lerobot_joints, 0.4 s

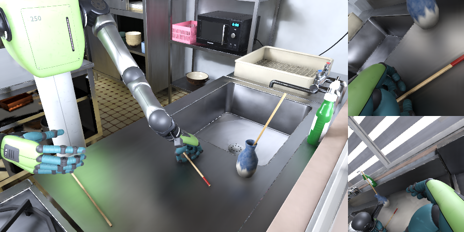R joints 22 22 6 94 80 -67 28, 599 -201 1044, 3 96 -29, 100 -3 1, 96, tips 15 -12 123, 21 106 124, 4 106 125, -13 107 122, -28 104 102. L joints 46 0 -34 49 -13 -92 94, 669 177 795, 1 0 -100, -34 -94 -1, 8, tips 17 -30 106, 18 -63 107, 6 -44 74, -10 -41 66, -22 -39 59. Camera 1131 -377 1418, -60 61 -51, 71 70 1
{"right_j1.pos": 22.0, "right_j2.pos": 22.1, "right_j3.pos": 5.8, "right_j4.pos": 93.9, "right_j5.pos": 80.3, "right_j6.pos": -66.7, "right_j7.pos": 27.5, "right_grip.pos": 100, "right_thumb_x.pos": 14.9, "right_thumb_y.pos": -12.0, "right_thumb_z.pos": 123.1, "right_index_x.pos": 21.1, "right_index_y.pos": 105.6, "right_index_z.pos": 124.2, "right_middle_x.pos": 3.9, "right_middle_y.pos": 106.3, "right_middle_z.pos": 125.3, "right_ring_x.pos": -12.6, "right_ring_y.pos": 106.7, "right_ring_z.pos": 121.6, "right_little_x.pos": -28.1, "right_little_y.pos": 104.4, "right_little_z.pos": 102.2, "left_j1.pos": 46.2, "left_j2.pos": 0.1, "left_j3.pos": -33.9, "left_j4.pos": 48.9, "left_j5.pos": -13.5, "left_j6.pos": -92.3, "left_j7.pos": 94.1, "left_grip.pos": 9, "left_thumb_x.pos": 17.3, "left_thumb_y.pos": -30.3, "left_thumb_z.pos": 106.3, "left_index_x.pos": 17.7, "left_index_y.pos": -63.4, "left_index_z.pos": 107.4, "left_middle_x.pos": 6.3, "left_middle_y.pos": -43.5, "left_middle_z.pos": 74.2, "left_ring_x.pos": -9.7, "left_ring_y.pos": -40.5, "left_ring_z.pos": 66.0, "left_little_x.pos": -21.6, "left_little_y.pos": -38.8, "left_little_z.pos": 59.2}

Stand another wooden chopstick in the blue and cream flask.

{"right_j1.pos": 22.0, "right_j2.pos": 22.1, "right_j3.pos": 5.8, "right_j4.pos": 93.8, "right_j5.pos": 80.3, "right_j6.pos": -66.6, "right_j7.pos": 27.5, "right_grip.pos": 100, "right_thumb_x.pos": 14.9, "right_thumb_y.pos": -12.0, "right_thumb_z.pos": 123.1, "right_index_x.pos": 21.1, "right_index_y.pos": 105.6, "right_index_z.pos": 124.3, "right_middle_x.pos": 3.9, "right_middle_y.pos": 106.3, "right_middle_z.pos": 125.3, "right_ring_x.pos": -12.6, "right_ring_y.pos": 106.7, "right_ring_z.pos": 121.6, "right_little_x.pos": -28.1, "right_little_y.pos": 104.3, "right_little_z.pos": 102.2, "left_j1.pos": 45.8, "left_j2.pos": 0.3, "left_j3.pos": -33.8, "left_j4.pos": 49.0, "left_j5.pos": -13.3, "left_j6.pos": -91.4, "left_j7.pos": 94.0, "left_grip.pos": 2, "left_thumb_x.pos": 17.3, "left_thumb_y.pos": -35.3, "left_thumb_z.pos": 106.3, "left_index_x.pos": 17.7, "left_index_y.pos": -59.4, "left_index_z.pos": 107.4, "left_middle_x.pos": 6.0, "left_middle_y.pos": -43.9, "left_middle_z.pos": 74.3, "left_ring_x.pos": -9.7, "left_ring_y.pos": -40.5, "left_ring_z.pos": 65.5, "left_little_x.pos": -21.4, "left_little_y.pos": -38.7, "left_little_z.pos": 59.2}
